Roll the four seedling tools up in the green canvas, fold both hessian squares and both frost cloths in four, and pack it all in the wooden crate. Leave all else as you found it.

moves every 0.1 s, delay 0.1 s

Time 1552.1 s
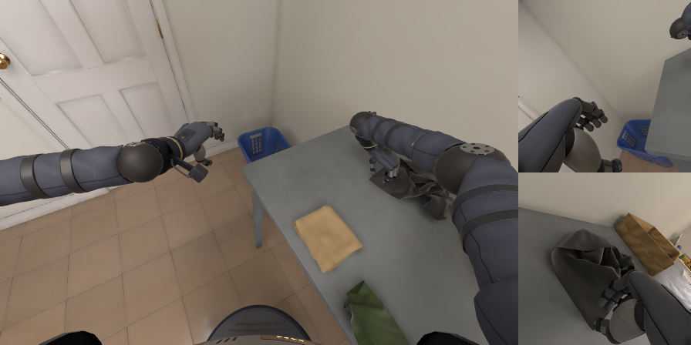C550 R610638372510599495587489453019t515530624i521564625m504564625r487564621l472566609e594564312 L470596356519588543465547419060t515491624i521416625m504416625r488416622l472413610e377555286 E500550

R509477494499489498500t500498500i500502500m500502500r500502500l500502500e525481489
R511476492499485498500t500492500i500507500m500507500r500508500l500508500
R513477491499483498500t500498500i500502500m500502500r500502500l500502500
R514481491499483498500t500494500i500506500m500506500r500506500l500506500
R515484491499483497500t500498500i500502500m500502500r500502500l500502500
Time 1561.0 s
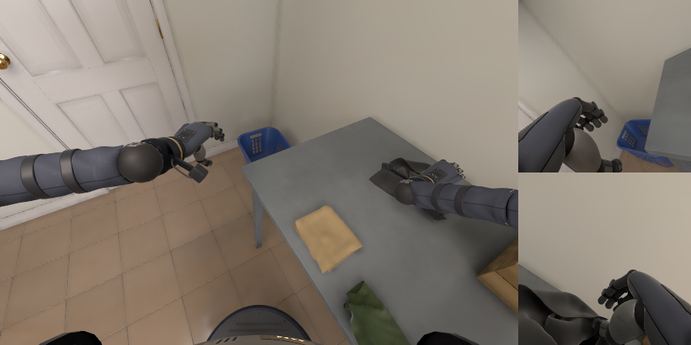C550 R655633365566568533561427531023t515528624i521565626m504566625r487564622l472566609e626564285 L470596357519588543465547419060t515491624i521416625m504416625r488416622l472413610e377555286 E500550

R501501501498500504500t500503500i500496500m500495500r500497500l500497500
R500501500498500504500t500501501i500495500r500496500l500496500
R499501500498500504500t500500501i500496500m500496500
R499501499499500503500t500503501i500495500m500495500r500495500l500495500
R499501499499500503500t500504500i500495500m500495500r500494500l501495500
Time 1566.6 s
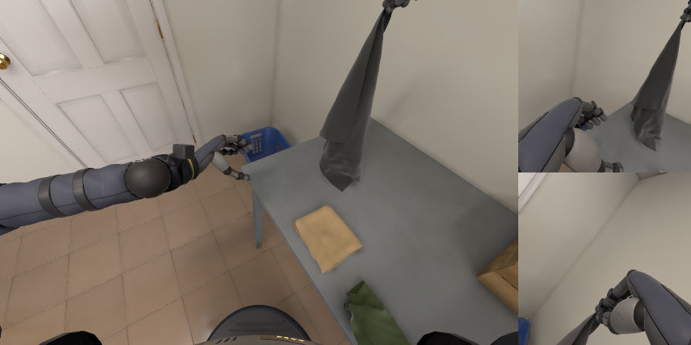C550 R562518379498579561498439579000t513540625i520550625m504549626r487547622l472549609e623521282 L494591341581558510497521402069t515495624i521412625m504411625r487411622l473410609e379569285 E500550

R489493501501497500500 L504500500500499498500
L502500500
R499499500
hold
hold
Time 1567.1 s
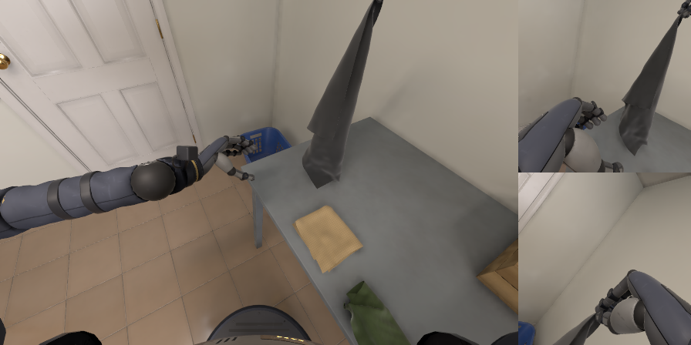C550 R558515379496579562495438578000t513540625i520549625m504549626r487547622l472549609e622520283 L496591341582556510498521402069t515495624i521412625m504411625r487411622l473410609e380571285 E500550

hold
hold
hold
hold
hold
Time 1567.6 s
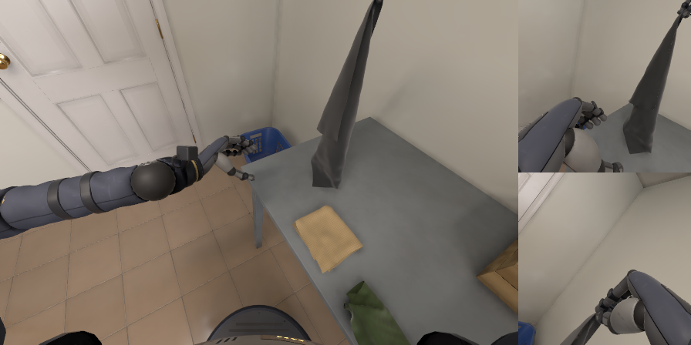C550 R558516379496579562495438578000t513540625i520549625m504549626r487547622l472549609e622520283 L496591341582556510498521402069t515495624i521412625m504411625r487411622l473410609e380571285 E500550

hold
hold
hold
hold
hold
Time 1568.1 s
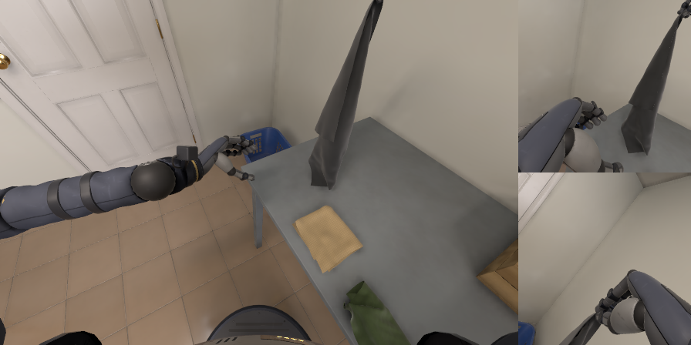C550 R558516379496579562495438578000t513540625i520549625m504549626r487547622l472549609e622520283 L496591341582556510498521402069t515495624i521412625m504411625r487411622l473410609e380571285 E500550

hold
hold
hold
hold
hold
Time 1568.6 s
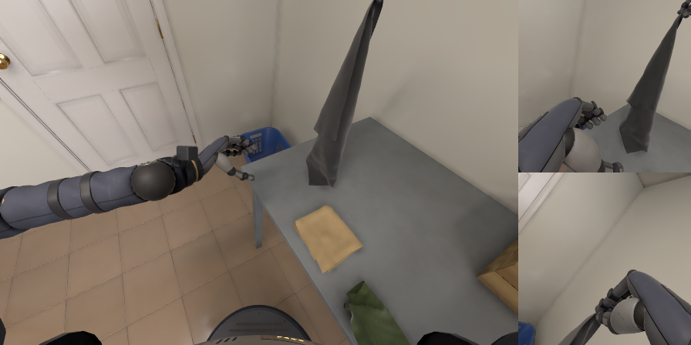C550 R558516379496579562495438578000t513540625i520549625m504549626r487547622l472549609e622520283 L496591341582556510498521402069t515495624i521412625m504411625r487411622l473410609e380571285 E500550

hold
hold
hold
hold
hold
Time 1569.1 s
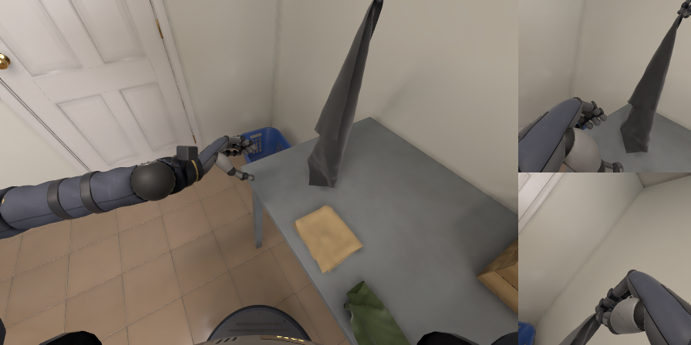C550 R558516379496579562495438578000t513540625i520549625m504549626r487547622l472549609e622520283 L496591341582556510498521402069t515495624i521412625m504411625r487411622l473410609e380571285 E500550

hold
hold
hold
hold
hold
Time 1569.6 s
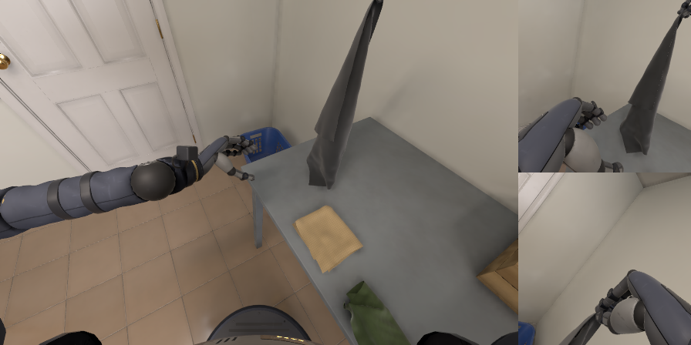C550 R558516379496579562495438578000t513540625i520549625m504549626r487547622l472549609e622520283 L496591341582556510498521402069t515495624i521412625m504411625r487411622l473410609e380571285 E500550

hold
hold
hold
hold
hold
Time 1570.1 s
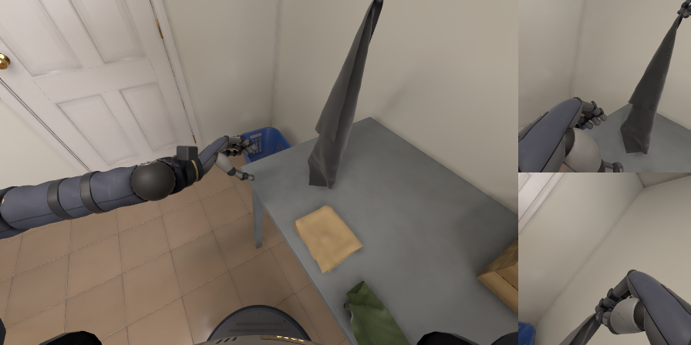C550 R558516379496579562495438578000t513540625i520549625m504549626r487547622l472549609e622520283 L496591341582556510498521402069t515495624i521412625m504411625r487411622l473410609e380571285 E500550

hold
hold
hold
hold
hold
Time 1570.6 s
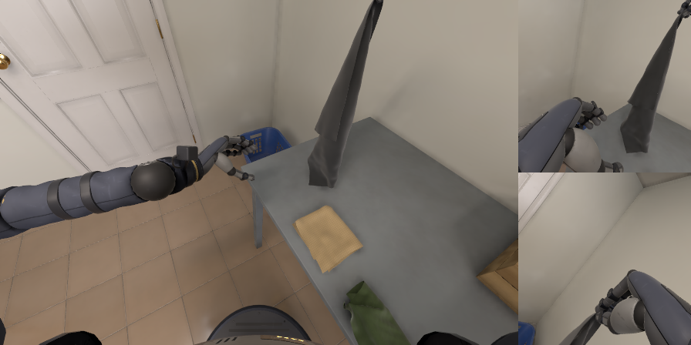C550 R558516379496579562495438578000t513540625i520549625m504549626r487547622l472549609e622520283 L496591341582556510498521402069t515495624i521412625m504411625r487411622l473410609e380571285 E500550

hold
hold
hold
hold
L501500500t500499500m500501500r500501500
R500498500500501500500 L502501500500499497500
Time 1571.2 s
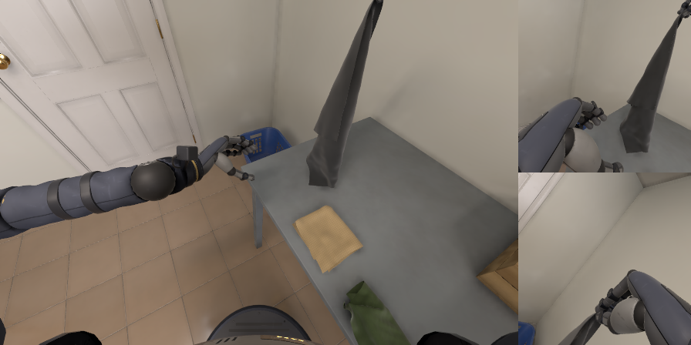C550 R558516379496579562495438578000t513540625i520549625m504549626r487547622l472549609e622520283 L496591341582556510498521402069t515495624i521412625m504411625r487411622l473410609e380571285 E500550

R501497500500503500500 L504502500500497495500t500497500i500503500m500503500r500503500l500502500
R501495499500505500500 L506503500499494493500t500494500i500505500m500501500
R500494499500507500500 L507503500499493491500t500496500m500503500r500503500l499502500
R501494499500508500500 L508503500500493490500t500496500m500502500r500503500l499500499
R501494499500508500500 L509503500500493491500t500491500i500505500m500504500r500504500l499500499
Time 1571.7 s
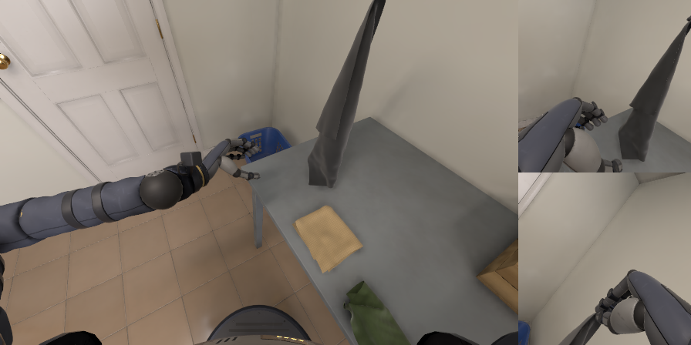C550 R558514379501579562501438579000t513540625i520550625m504549626r487547622l472549609e620518284 L499591341587547516507520402061t515490624i521416625m504413625r487414622l473415610e383580284 E500550

R501496499499508500500 L509502500500493492500t500499500i500502500m500501500l499499499e514524499
R502497499500508500500 L509501501500493492500t500495500i500505500m500502500r500502500l499499498e514523499
R502498500500508500500 L510502501500493493500t500502500i500500501m500502500l499498498e516522500
R501498500500508500500 L510502501500494494500m500503500r500501500l499496498e516521499
R500499499500509499500 L509501501500494494500i500499500r500501500l500500499
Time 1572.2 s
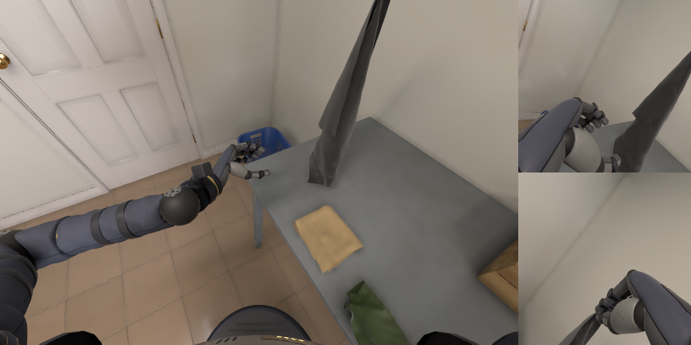C550 R560511379510579561513439578000t514540625i520550625m504549626r487547622l472549609e616514287 L504592342590534528523517404051t515485624i521421625m504417625r487418622l473417610e390593283 E500550

R501499499500509499500 L509501502500494495500t499500500i500501500m500502500r500502500l500502500
R501499499500509500500e490490504 L509501502500494495500t500495500i500502500m500501500
R501500499500510500500 L510500502500494495500t500499500i500501500r500502500l500501500
R501500499500510500500 L510500501501494495500t500495500i500503500m500502500l500501500
R501499500500510500500 L510501502501494495500t500501500i500501500m500500501l500501500
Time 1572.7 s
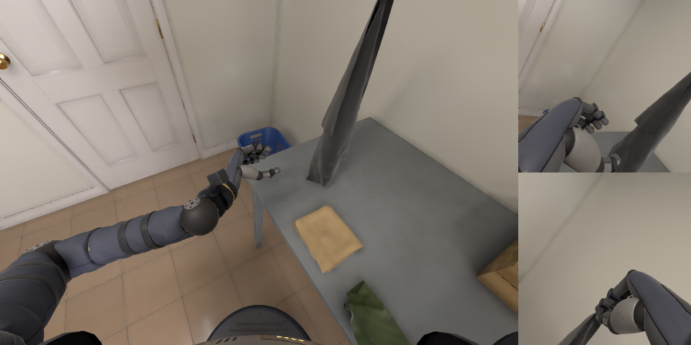C550 R561511378521579558526438574000t514540625i520550625m504549626r487547622l472549609e610510290 L509592343589524538536514408049t515484624i521421626m504420625r487420622l472418609e400604282 E500550

R501499500500511500500 L510501502500494495500m500501500
R501500500500511500500 L510500502500494496500t500501500m500502500r500501500l500501500
R501500500500511500500 L510500502501494496500e520512500
R501499500500511500500 L510500502501494496500i500501500m500501500l500501500
R501499500500511499500 L510500503501494497500
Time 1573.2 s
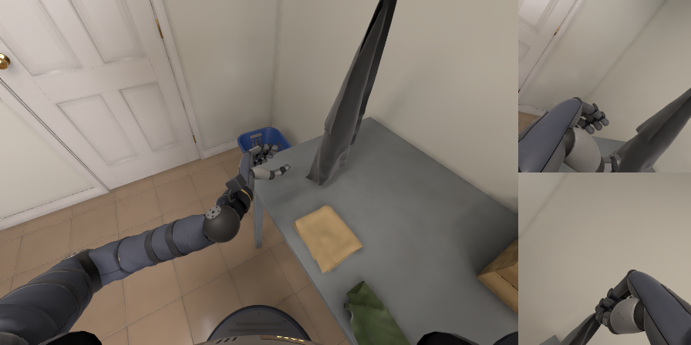C550 R562511378532579553541438567000t514540625i520550625m504549626r487547622l472549609e603507294 L514592345586516548547512413047t515484624i521422626m504422625r487421622l472419609e411612281 E500550

R501500499500512499500 L510500503501494497500t500499500m500501500r500501500l500501500
R501500499500513500500e483492506 L510500502501495497500
R502500500499513500500 L510500503501495497500
R501499500500512500500 L511499503501494498500
R501500500500512500500e481493505 L511499503501495498500
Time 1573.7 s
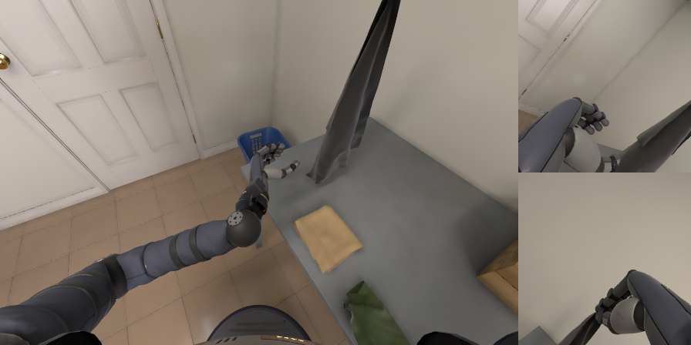C550 R563511378544579543557439555000t514540625i520550625m504549626r487547622l472549609e593503299 L520592347580510559558510419045t515483624i521423626m504423625r487422622l472420609e426619280 E500550

R502500501500512500500e480488501 L510499503501495499500
R501499500500511500500e480488500 L508499502501496499500
R500499499500509500500e484491500 L506499501501497499500
R500500499500506500500 L504499501
R501500500500503500500 L503499501500499500500
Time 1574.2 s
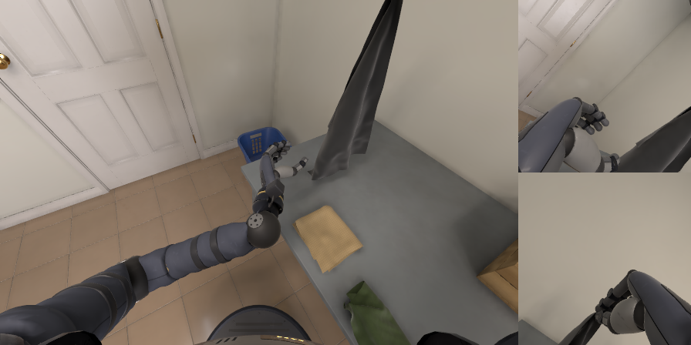C550 R564511377552579533567439542000t514540625i520550626m504549626r487547622l472549609e584498299 L525591349576507565564510424045t515483624i521423626m504423625r487422622l472420609e433620280 E500550

hold
hold
hold
R499499500
hold
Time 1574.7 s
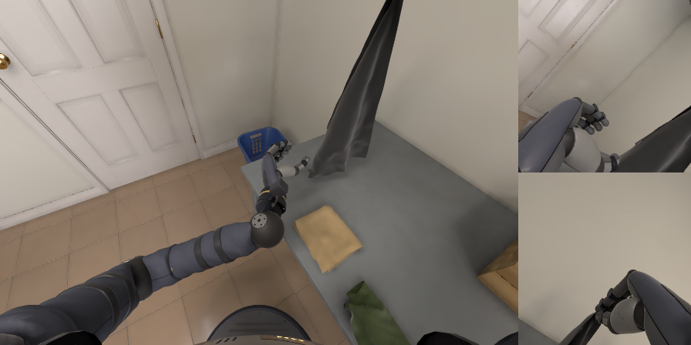C550 R564511377552579532567439541000t514540625i520550626m504549626r487547622l472549609e583498299 L525591349575507565564510424045t515483624i521423626m504423625r487422622l472420609e434620280 E500550

hold
hold
hold
hold
hold
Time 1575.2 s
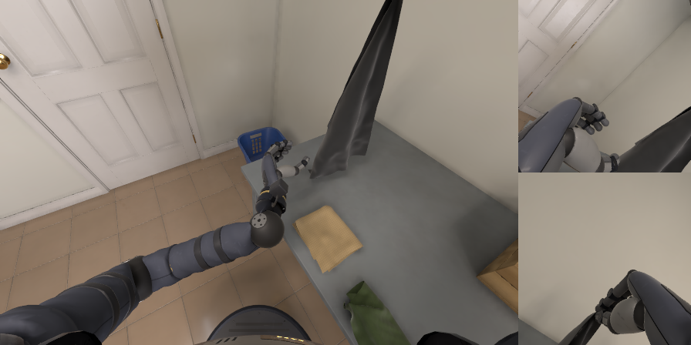C550 R564511378552579532567439541000t514540625i520550626m504549626r487547622l472549609e583498299 L525591349575507565564511424045t515483624i521423626m504423625r487422622l472420609e434620280 E500550

hold
hold
hold
hold
hold
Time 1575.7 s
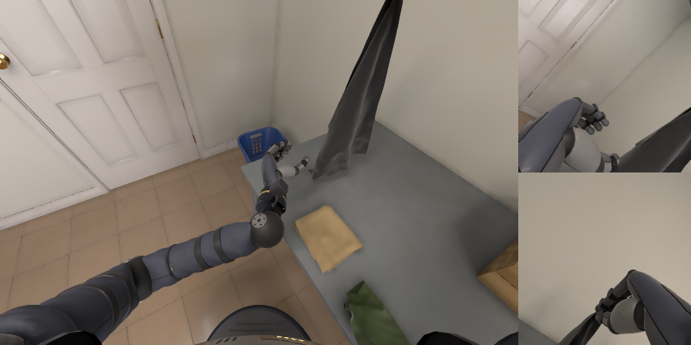C550 R564511378552579532567439541000t514540625i520550626m504549626r487547622l472549609e583498299 L525591349575507565564511424045t515483624i521423626m504423625r487422622l472420609e434620280 E500550

hold
L500502508t500502500i500498500m500498500r500498500l500498500
L500504517499499501500t500504500i500496500m500496500r500496500l500496500e500495508
L500506524t500506500i500494500m500494500r500494500l500494500e501493512
Re499497498 L501508529499499501500t500503500i500497500m500497500r500497500l500497500e503493512
L502508530499499502500t500506500i500494500m500494500r500494500l500495500e505493512
